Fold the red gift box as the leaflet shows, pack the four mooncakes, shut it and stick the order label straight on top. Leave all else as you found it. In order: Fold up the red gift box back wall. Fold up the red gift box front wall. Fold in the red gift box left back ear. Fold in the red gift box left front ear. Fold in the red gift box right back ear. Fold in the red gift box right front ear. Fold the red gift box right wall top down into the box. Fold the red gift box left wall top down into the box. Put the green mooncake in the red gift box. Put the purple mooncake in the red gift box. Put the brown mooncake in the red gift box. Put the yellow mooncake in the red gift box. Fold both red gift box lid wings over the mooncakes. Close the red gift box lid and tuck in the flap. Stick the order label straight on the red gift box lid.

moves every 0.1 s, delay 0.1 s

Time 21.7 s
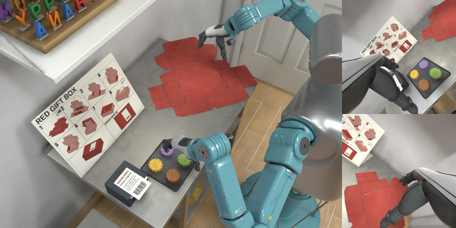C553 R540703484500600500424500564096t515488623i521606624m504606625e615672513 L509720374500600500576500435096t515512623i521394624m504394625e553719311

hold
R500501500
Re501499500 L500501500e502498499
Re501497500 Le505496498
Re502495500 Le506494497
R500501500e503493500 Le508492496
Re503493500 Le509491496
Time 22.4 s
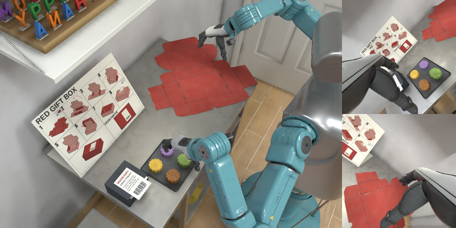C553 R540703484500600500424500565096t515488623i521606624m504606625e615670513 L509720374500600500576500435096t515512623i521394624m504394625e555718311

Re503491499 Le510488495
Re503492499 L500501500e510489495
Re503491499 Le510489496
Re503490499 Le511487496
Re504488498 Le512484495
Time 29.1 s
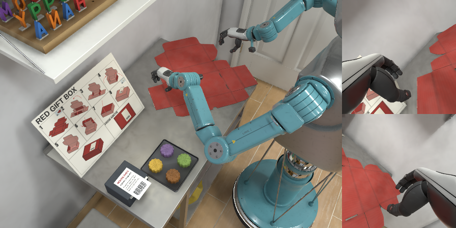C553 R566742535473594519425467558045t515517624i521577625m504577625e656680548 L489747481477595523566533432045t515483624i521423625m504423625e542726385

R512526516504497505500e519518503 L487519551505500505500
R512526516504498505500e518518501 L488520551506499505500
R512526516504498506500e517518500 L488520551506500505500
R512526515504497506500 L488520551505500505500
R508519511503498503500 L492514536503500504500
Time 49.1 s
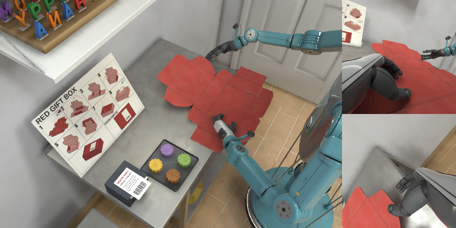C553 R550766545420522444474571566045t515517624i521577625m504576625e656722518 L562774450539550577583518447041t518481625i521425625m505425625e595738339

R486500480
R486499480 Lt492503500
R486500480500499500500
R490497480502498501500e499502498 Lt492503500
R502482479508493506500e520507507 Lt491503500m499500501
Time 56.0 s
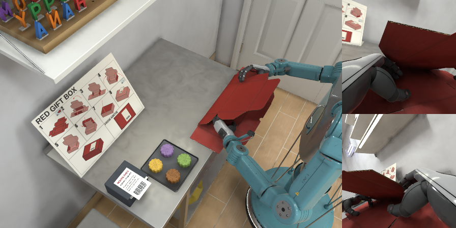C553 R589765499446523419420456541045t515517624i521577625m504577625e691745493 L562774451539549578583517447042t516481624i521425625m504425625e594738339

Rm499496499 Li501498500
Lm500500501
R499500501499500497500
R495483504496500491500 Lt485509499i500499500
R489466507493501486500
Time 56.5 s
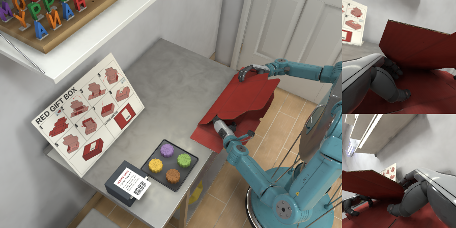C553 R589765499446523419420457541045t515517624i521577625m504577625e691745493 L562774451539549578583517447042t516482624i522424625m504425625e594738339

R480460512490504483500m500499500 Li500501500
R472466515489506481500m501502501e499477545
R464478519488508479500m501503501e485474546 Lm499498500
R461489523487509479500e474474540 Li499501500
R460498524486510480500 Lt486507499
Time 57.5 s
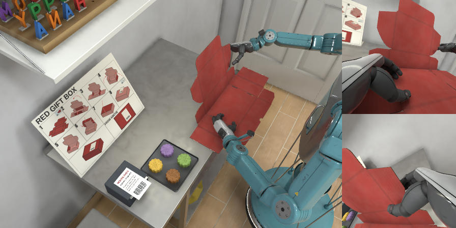C553 R568748520445525420424524560045t515517624i521577625m504576625e682727523 L562774451539549578583517447043t516483624i521425625m504424625e594738339

R510500521
hold
R500501500 Lt487506499
hold
Lt487505500
hold
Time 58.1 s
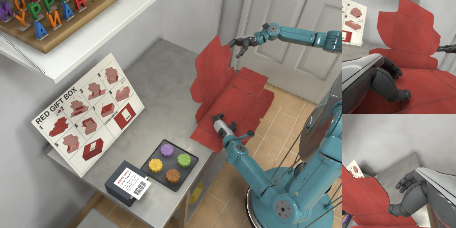C553 R573748530444525421425525561045t515517624i521577625m504576625e685726524 L562774451539549578583517447043t516482624i521425625m504424626e594738339

R499501500 Lt488505499m499500500
R499502500
hold
hold
R502500500502499500500 L501506499t488506499i500499500m500500499
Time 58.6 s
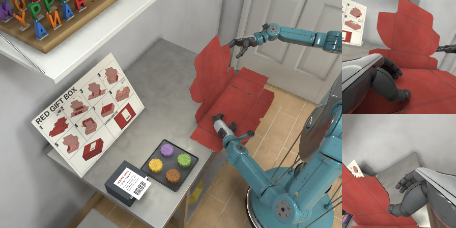C553 R573749530444525421425525561045t515517624i521577625m504576625e684726524 L562774451539549577583517447043t516482624i521425625m504424626e594738339

R513498498512496499500 L501502499t488513499i500493500m500493499
R526497497523492499500 L501497499t488520498i500488500m500486499
R532496496528490499500 L501492499t489524497i500488500m500483499
R533495495529490499500e534477514 L502490499t492520497m500486500
R532496493528490499500 L500488501499501502500t498511498m500496501e492493495
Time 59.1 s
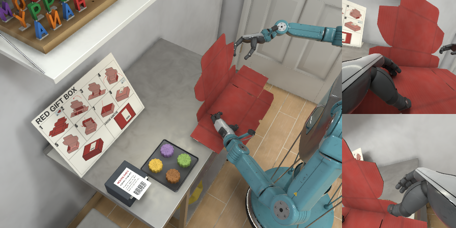C553 R586748528454555431418502556045t515517624i521577625m504576625e698719529 L562771450539551577583517447080t506504622i521412625m504407624e592735337

R531498491526491499500 L500488502498504504500t502502500m500503501
R525501485520494501500 L500490505495510510500t508492502m500505500
R519503479515496502500 L500492508491517515500t509489502
R517505476512497502500 L499493509488520518500m500502500
R516505476511497502500 L499494509488521519500t503495501
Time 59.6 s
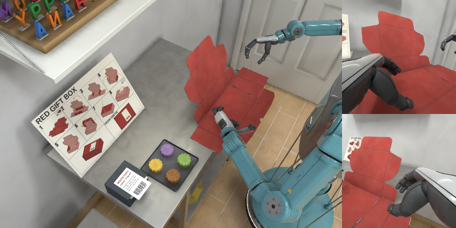C553 R598749521459576449413483546045t515517624i521577625m504576625e710711531 L562767452542565564568524431074t513499624i521411625m504410625e584732338

R517505475511497503500 L500494509488521519500
R517505475512497503500 L500494509488521519500
R516505475512497503500 L501494509488521519500
R516505475512497502500 L501495510489521519500
R517505475512498502500 L501495510489521519500
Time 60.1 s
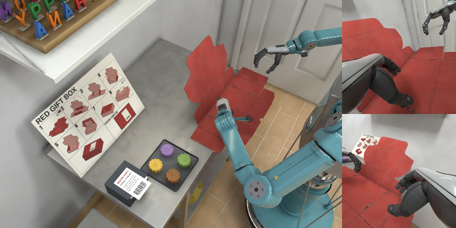C553 R607752509457583465412470536045t515517624i521577625m504576625e720712526 L562765456533589531527523406070t515496625i521411625m504411625e571726348

R517506475512498503500 L502495509488520519500
R517506475513497503500 L502494509488520519500
R516507474513498502500 L502496510489520518500
R510510467513500503500 L500501512491515514500
R504515457514503505500 L498507515494510509500
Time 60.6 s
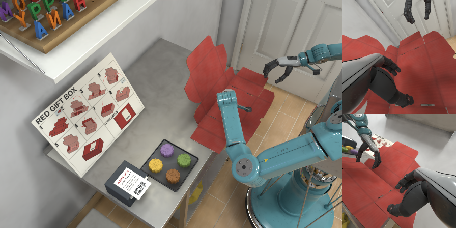C553 R616756493453587486413457524045t515517624i521577625m504576625e731723506 L561763461504600502483503401070t515496625i521411625m504411625e561720365

R499519448516506506500 L496512518
R495521445516508506500 L496514519500501501500
R490524452513507505500 L496515515
R488527463509504504500 L496514511
R485530476505502502500 L498513507
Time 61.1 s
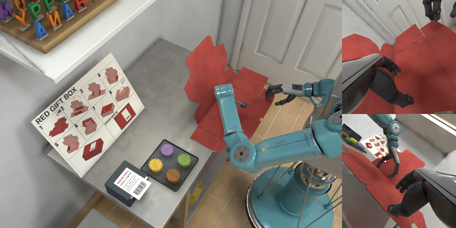C553 R612768469445582513420443521045t515517624i521577625m504576625e730735455 L559771469501600500479500402070t515496625i521411625m504411625e562721376

R484530487 L500512503
R485519497 L500509500
R486507504 L500507500
R487501507 L500506500
R489500508 L501507499
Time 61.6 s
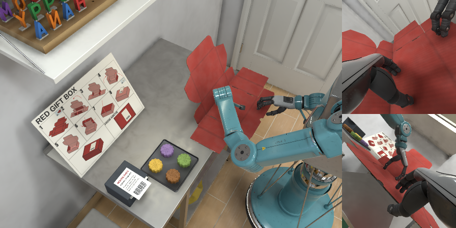C553 R605776467444582515421443520045t515517624i521577625m504576625e722738449 L559774470500600500479500402070t515496624i521411625m504412625e563722376

R493500505 L500507499
R497500502 Lm500498501
Lt501498500
Lm500497501
hold
L500507498499500500500m500496501
Lt501497500i501499500
Lm500496501
R500500501 Lm500496501
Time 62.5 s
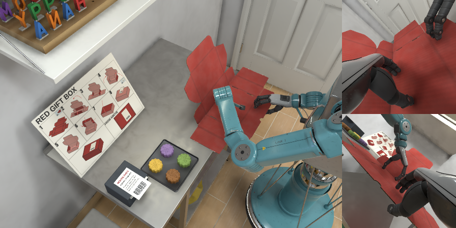C553 R603776469445582514421443520045t515517624i521577625m504576625e720740452 L559774470500600501479501402071t515497624i521410625m504412625e563722377

L501507499m500496501
Lt500497501
Lm499495502
R500497500500499500500 Li500501500
R502491500
R500483502500499500500 Lt500496500m500494501
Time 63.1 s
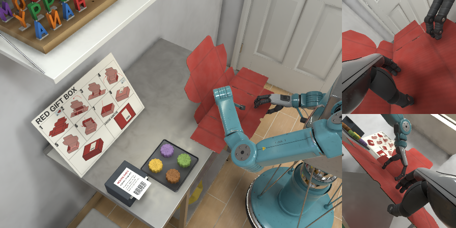C553 R603776469445582514420443520045t515517624i521577625m504576625e720740453 L559774470500600501479501402070t515496625i522410625m504412625e563722377

R495477504
R489474507t500501501
R485474510 Lm500494501
R481477513t501504500 Lt500497500
R478482514t501505500e477511526 Lm500494501
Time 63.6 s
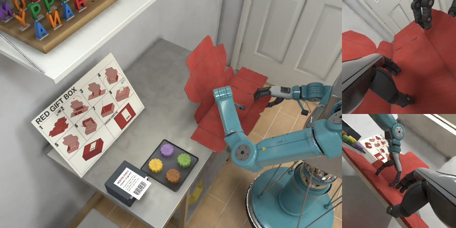C553 R600764471444582514420443519049t515513625i521577625m504576625e718742460 L559774470500600501479501402070t515495625i522411625m504411625e563722376

R476487515t501506500e474511532
R475493517t501506500e473509530
R475499517t501507499e475506522
R478504515 Lt500498500
R483506512t500506499
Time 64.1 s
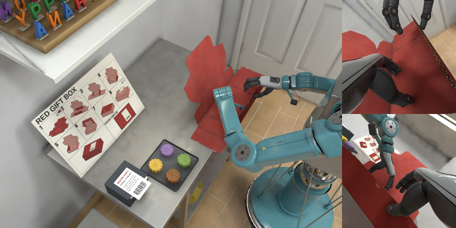C553 R588759479445582514420443519047t515515625i521577625m504576625e705747474 L558774470500600501479501402069t515495624i522411625m504411625e563722376

R486507510
R490506507
Lm501494501
hold
Lt500499500
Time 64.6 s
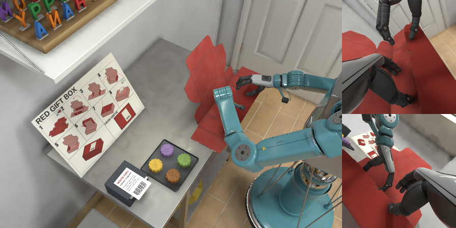C553 R582761483444582514420443519042t516519624i521577625m504576625e699748477 L558774470500600501480501402069t515495624i522411625m504410625e563722376

Rt499501500
Rt499500500 Lt499499500
hold
Rt498499500
hold
Rt498498500
Lt499500500
Rt499498501
Rt499498501
Rt499497501 Lm501495500
hold
Rt500498500
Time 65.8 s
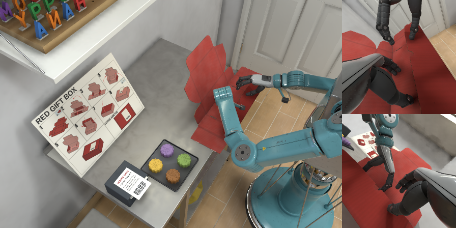C553 R582761483444582514420443519044t515517625i521577625m504576625e699748477 L559774470500600501480501402070t515495624i522411625m504410625e563722376

hold
Rt500498499 Lt499500501i499500500
Lm500497501
Lm500498501
Rt500499500
Lt500495500i500504500m500501500
Lt501489500i500507500m500504500
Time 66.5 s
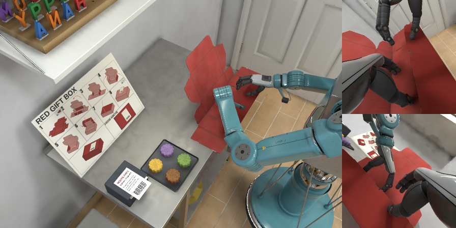C553 R582761483444582514420443519046t515516624i521577625m504576625e699748477 L559774470500600500479500402071t515496625i521411625m505409625e563722377

Lt501483499i500511500m500506500
Lt501485499i500508500
Lt501489499i500503500
Rt500500501 Lt501497500i500499500m500501500
Lt500501500i500497500m500499500
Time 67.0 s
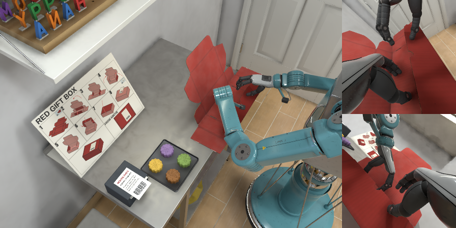C553 R582761483444582514420443519046t515516624i521577625m504576625e699748477 L559774470500600500479500402056t515487624i521418625m505414625e563722377

Lt500503500i500496500
Rt501500500 Lt500504500i500495500
R502499498499500499500t501494500i500505500m500506500 Lt500506500m500498500
R507496494497499495500t501487499i500511500m500511500 Li500495500
R507495492492498488500t501480499i500515500m500516500
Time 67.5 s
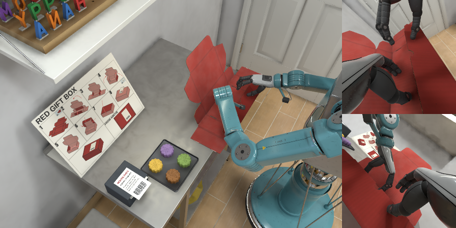C553 R583761482446583513419444520051t515514625i521580625m504580625e699748477 L559774470500600500479500402059t515488624i521416625m505413625e563722377

R502497494486496480500t500480498i500512500m500513500 Lt500506500
R499501496483496474500t500485498
R498504495482496472500t500493499 Li500497500
R498507494482497471500t499504501e452493521
R498510494482499471500t499508502e453488525
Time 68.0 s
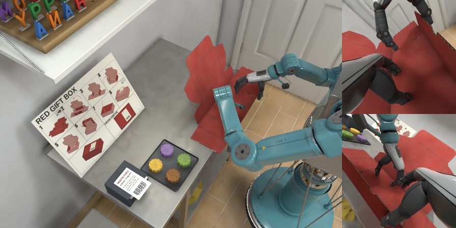C553 R585761478484598485404488524088t516491623i521594626m504595626e685747487 L559774470500600500479500402061t515489624i521414625m505412625e563722377

R499513494482501471500e458484527
R501518495483502471500t500505501e464482525 Lt500506500
R502517497487502477500t500504500e475487514
R501512499493501489500e490495504
R500509500
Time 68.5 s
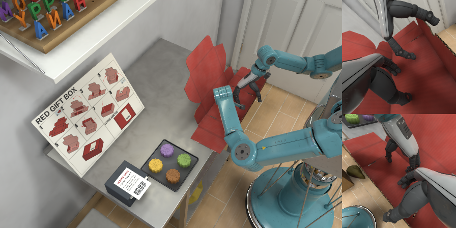C553 R587769474528586458411540521079t515500624i521594626m504594625e664739499 L559774470500600500479500402062t515490624i521413625m505412625e563722377

R500510500
R501510499
R502509499
Rm500505501
Rm500506502
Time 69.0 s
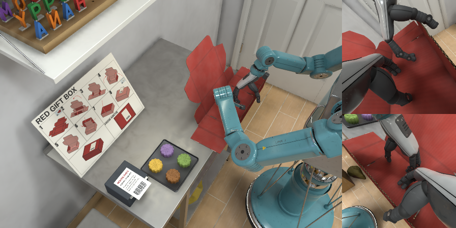C553 R587770475526587458410538522077t515500624i521594626m505590624e665740499 L559774470500600500479500402063t515491624i521413625m504412625e563722377

Rm499507502
Rm499508502 L498502494499499499500
Rt499500500m499509502 L496493489500496497500
L492486483501489493500
Rm498511502 L490485478501480488500t500502500i501499500
Rm498512502 L490490475501475485500m500499500
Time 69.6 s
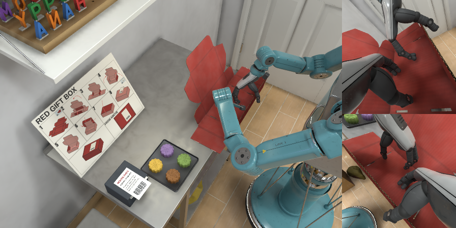C553 R587769475526587458410538522077t515500624i521594626m505590625e665740499 L557771466505600501487502401068t515494624i521412625m504411625e562722372

Rt500499500 L493495483501483490500
Rm498513501
Rm498514501
R499501501500500500500m498515501 L499501501500500500500
L499500500
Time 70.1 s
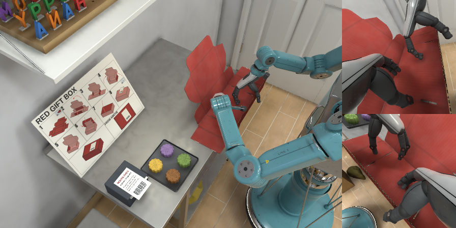C553 R587769475526587458410537522078t515499624i521594626m504591625e665740499 L555768459518598505511503401070t515496624i522411625m504410625e563723363

Rm498514500
Rm499512499
hold
R500504500m499512498
R502506499499500498500m499511498 L497499495500494496500
R504509498499500496500 L494497487501486491500
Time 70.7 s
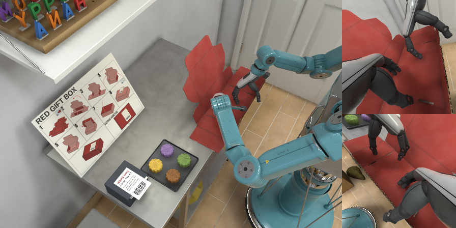C553 R587769475526587459410537522081t515499624i521594626m504596626e665740499 L555768459519598505512503401070t515496624i522411625m504410625e563723362

R504510498 L491495479502480487500
Rm499508500 L489494473503476485500
R504509499499499497500m499508501 L484493471506474484500
Rm499507502 L478492472510474485500
L475493472512474485500
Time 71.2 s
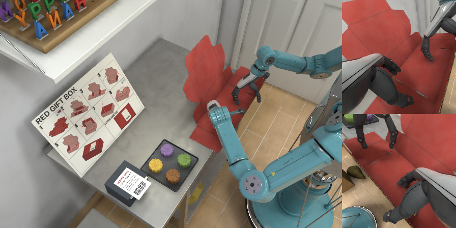C553 R587769475527587459410538522082t515499624i521594626m504598624e665740499 L551765448536591521547502412070t515496624i522411625m504410625e567722348

R503509498m498506502 L475493472512475485500
Rm498505502 L474496475511477487500
L473501481510479489500
Rm498504502 L471511495507486492500
L467521511
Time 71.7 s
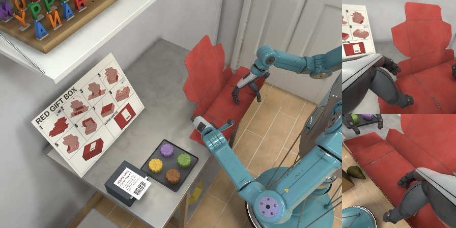C553 R587769475526587459410538522081t515499624i521594626m504597625e665739499 L537761436539573556581501442070t515496624i522411625m504410625e574721333

L479521523
Rm498503502 L498514527
L515506521497500502500
L523499514495500503500
Rm498503501 L525498504496500503500
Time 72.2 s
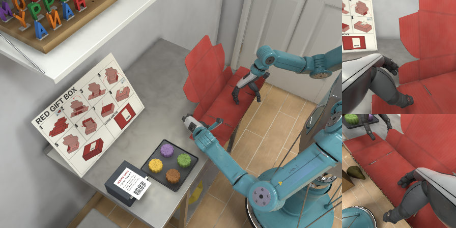C553 R587769475526587459410537522081t515499624i521594626m504596626e665739499 L531769446539571558584500445070t515496624i522411625m504410625e573727344

L524500496
L523500493
Rm498502501 L524499496i499501500
L523498501
L523497506500500500500
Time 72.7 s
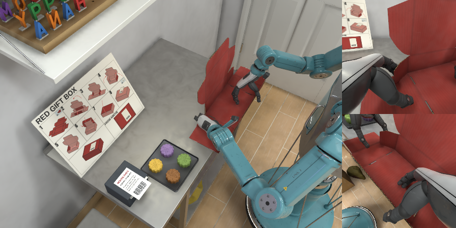C553 R587769475526587459410537522081t515499624i521594626m504596625e665739499 L544768445536574556584500446071t515496624i521410625m504410625e578729339

Rm498501501 L521496511
L519496515i501502500
Rt500501500 L515497518
L513499518
Rm498500502 L508500513i500501501
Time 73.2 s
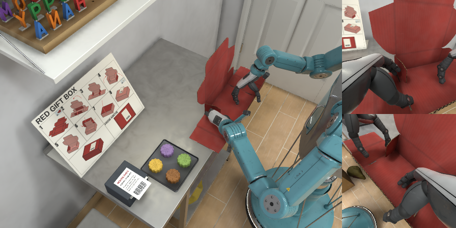C553 R587769475526587459410538522081t515499624i521594626m504596625e665739499 L555766451536574556584500446070t515496624i521411625m504410625e584734342

hold
hold
Rm499499502 Li500499500
hold
hold
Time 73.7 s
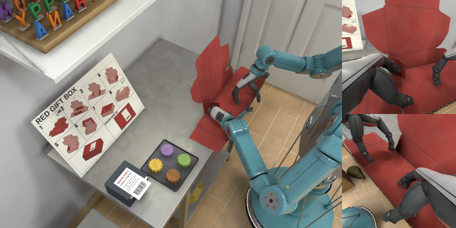C553 R587769475526587459410538522080t515499624i521594626m504596625e665739499 L557766454536574556584500446070t515496624i521412626m504410625e585736345

hold
Rm498499502 Li500499499
L497501496
Rm498498502 L489501481
L481501467
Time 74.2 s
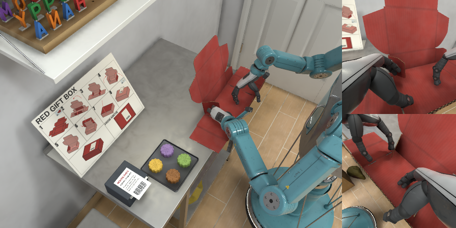C553 R586769475526587459410537522080t515499624i521594626m504595625e665739499 L556766452536574556584500446070t515496624i521411625m504410625e584734342

L479500460
L480500459
L485500460500498500500e495471467
Rt500500501 L494501461499493500500
L513503465498486500500
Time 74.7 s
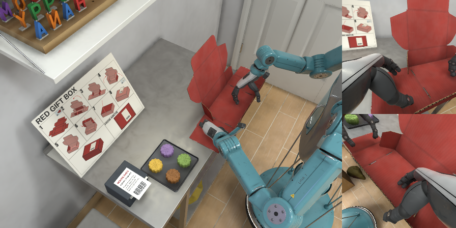C553 R586769475526587459410537522080t515499624i521594626m504595625e665739499 L547766433535575556585500447071t515496624i521410625m504410625e581722327

L527504470497480501500
Rt501500500m499499501 L529503486498485501500e550519490
Rt500505500i500497500m500498500 L525503504499493501500e531518504
Rt500511501i500493501m500496500 L516504519
Rt500514501i500491501m500495500 L506502525
